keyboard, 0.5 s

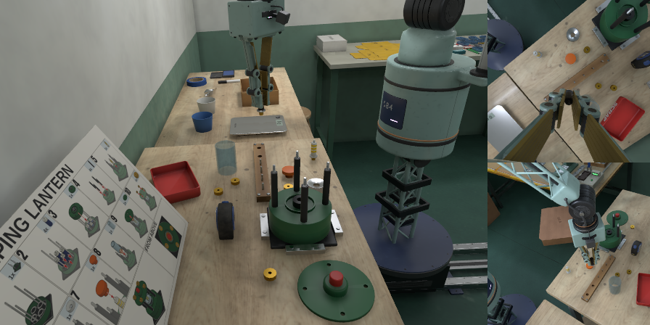R 26 313 897, 1 100 -2, -70 -1 -71, 14. Base. Camera 525, -3 49 87, 100 6 0

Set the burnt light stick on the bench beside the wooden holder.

> a6 f102 w25 x5
